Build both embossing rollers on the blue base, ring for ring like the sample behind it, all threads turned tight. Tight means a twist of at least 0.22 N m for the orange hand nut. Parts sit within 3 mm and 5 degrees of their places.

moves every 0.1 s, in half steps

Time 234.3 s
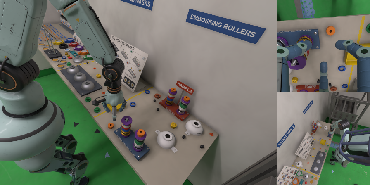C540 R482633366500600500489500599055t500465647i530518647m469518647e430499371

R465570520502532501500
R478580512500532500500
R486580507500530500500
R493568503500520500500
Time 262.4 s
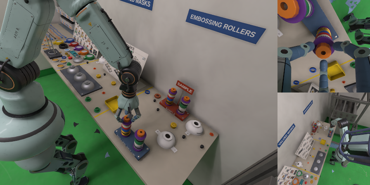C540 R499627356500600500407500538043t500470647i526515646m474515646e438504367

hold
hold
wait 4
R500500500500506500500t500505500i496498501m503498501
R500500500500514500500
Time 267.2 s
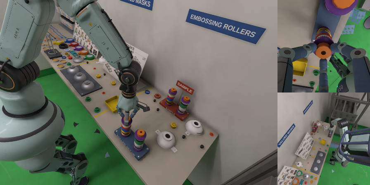C540 R499628356500600500418500442034t500474647i521513647m478512646e438504367

R501500498500392500500i507503499m497503500
R500500500499394502500t500498500i504502500
R500500500499392502500
R500500500500392500500
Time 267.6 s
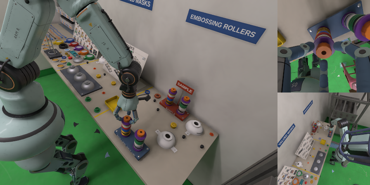C540 R499628356500600500486500401044t500470647i526515646m475515646e438504367

R500500500500392500500i499499500
R500500500498392499500
R500500500498392499500
R500500500499392502500
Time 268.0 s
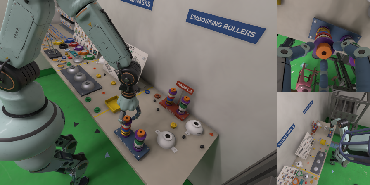C540 R499628356501600500562499422043t500470647i526515646m475515646e438504367

R500500500499392502500
R500500500499392502500
R500500500500392500500
R500500500500392500500
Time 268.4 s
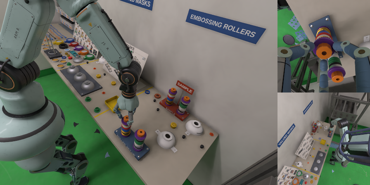C540 R499628356500600500600500492043t500470647i526515646m475515646e438504367

R500500500497394501500
R500500500497394501500
R500500500499394502500
R500500500499392502500
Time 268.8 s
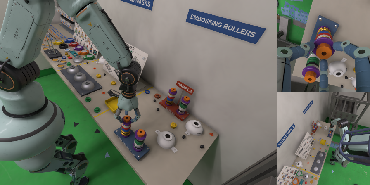C540 R499628356500600500575500566043t500470647i526515646m475515646e438504367

R500500500500392500500
R500500500500392500500
R500500500499392502500
R500500500497394501500
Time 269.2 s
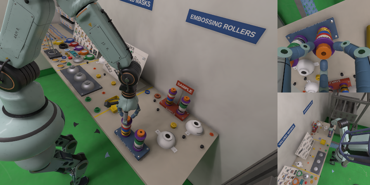C540 R499628356500600500503500600043t500470647i526515646m475515646e438504367

R500500500498392499500
R500500500500392500500
R500500500499392502500
R500500500499398502500
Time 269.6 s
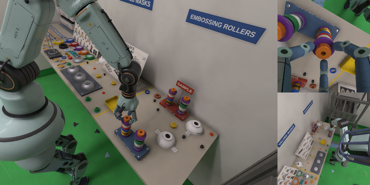C540 R499628356500600500430500571043t500470647i526515646m475515646e438504367

R500498500500424500500
R500498500500454500500
R500498500500480500500
R500500500500494500500
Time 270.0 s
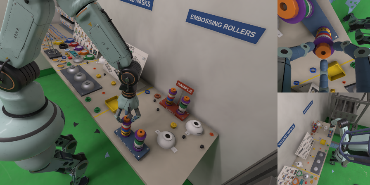C540 R499627356500600500407500538043t500470647i526515646m475515646e438504367

hold
R500500500
Rt500505500i496498500m504497500
R500500500500506500500
R500500500500514500500t500505500i496498500
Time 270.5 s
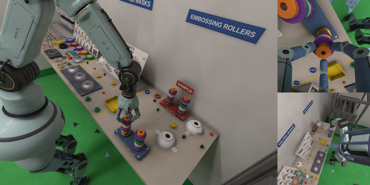C540 R499627356500600500408500539037t500474647i523513646m477513646e438504367

R500500500500534500500t500505500i496498500m504498500
R500500500500558500500t500503500i496498500m504498500
R500500500500582500500t500500499i496498500m501499500
R500500500501598498500t500499499i496498500m499500500
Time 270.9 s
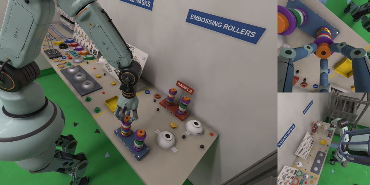C540 R499627356500600500426500567031t500476647i520512647m480512647e438504367

R500500500501604498500t500505498i496498498m504497498
R502500501500606500500t500511497i490495495m512492495
R502500501500606500500t500516495i483491491m518488491
R502500501501606498500t500515494i482491490m519488490
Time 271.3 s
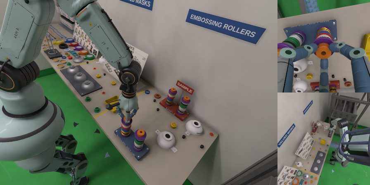C540 R499627356500600499504501600028t500478646i519509646m481513647e438504367

R502500501501606498500
R502500501503606499500i482493491
R503500499503606499500m517487490
R503500499501608498500
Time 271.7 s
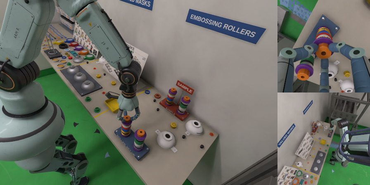C540 R499627356500600500575500567028t500478646i519509646m482513646e438504367

R503500499500606500500
R501500498503606499500
R501500498501606498500
R501500498501606498500i481494491m516486490
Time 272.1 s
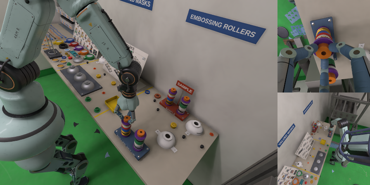C540 R500628356500600500600500493028t500478646i519509646m482513646e438504367

R501500498501606498500
R499500497501606498500
R499500497501606498500
R499500497501606498500
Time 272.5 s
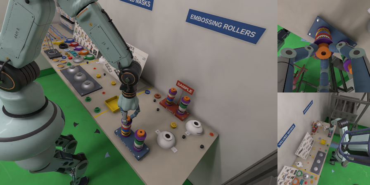C540 R500628356500600500572500431028t500478646i519509646m481513646e438504367

R499500497502608501500
R499500497502606501500
R498500499501606498500
R497500498499606497500i481495492
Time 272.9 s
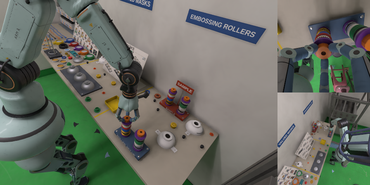C540 R500628356500600500500500400028t500478646i519509646m481513646e438504366

R498500499500606500500
R498500499500608500500t500515493i480497491m515485491
R498500499500608500500
R498500499500600500500i479499491m512482492
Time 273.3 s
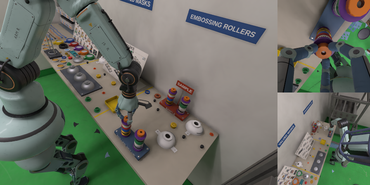C540 R500628356500600500422500438027t500478646i521507646m484515646e438504367

R498500499500578500500
R500500500500480500500i477502491m509480492
hold
Rt501514494i477501491m511480491
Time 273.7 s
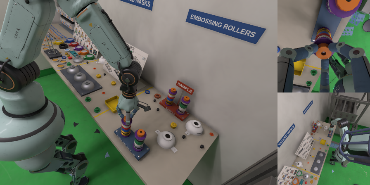C540 R500628355500600500417500445027t500479646i518509646m482514646e438504367

hold
Rt501514494i480498492
R497500501500506500500
R497500501500520500500
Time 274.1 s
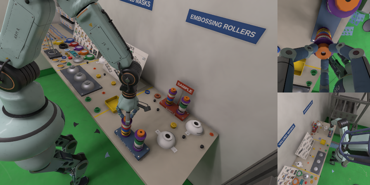C540 R500628355500600500415500448027t500478646i518510646m482513646e438504367

R499500502500530500500
R499500502500522500500
hold
Rt501515493i479501491m511480491
hold
Rt501511495i485499494m509486494
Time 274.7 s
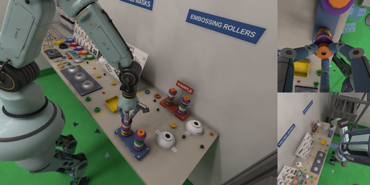C540 R500628356500600500410500457028t500478646i520509646m483514646e438504367

Rt500503499i495500499m502496499
Rt500499500i501501500m499501500
Rt500497500i502502500m497501500
Rt500495500i505504500m495502500
Rt500486500i512509500m486505500
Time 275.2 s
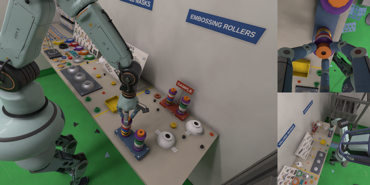C540 R500628356500600500409500458036t500473647i523511647m479516646e438504367

Rt500488500i510508500m488503500
Rt500493500i506506500
Rm497500500
hold
R500496500
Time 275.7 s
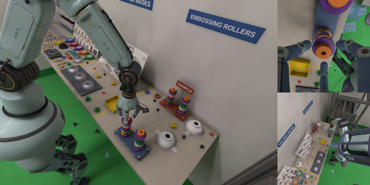C540 R500628356500600500409500458056t500464647i531518647m469519646e438504367

R500476500
R498452499500498500500
R491428499
R482414502
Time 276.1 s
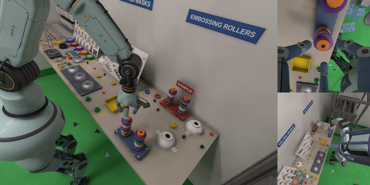C540 R499618355500600500409500458056t500464647i531518647m469519647e432500367

R463414505
R449428505
R450450503
R463468502
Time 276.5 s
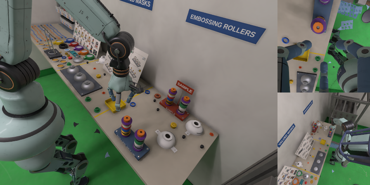C540 R489602356501600500409500458056t500464647i531518647m469519647e416493369

R482484502
hold
hold
hold
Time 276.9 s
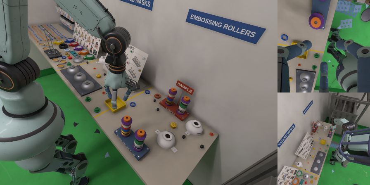C540 R487600356500600500409500458056t500464647i531518647m469519647e413492369

hold
hold
hold
hold
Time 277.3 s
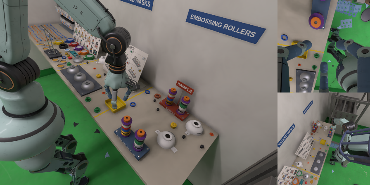C540 R487600356500600500409500458056t500464647i531518647m469519647e413492369

hold
hold
hold
hold
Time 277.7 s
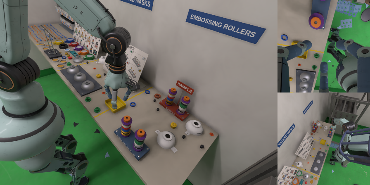C540 R487600356500600500409500458056t500464647i531518647m469519647e414492369

done
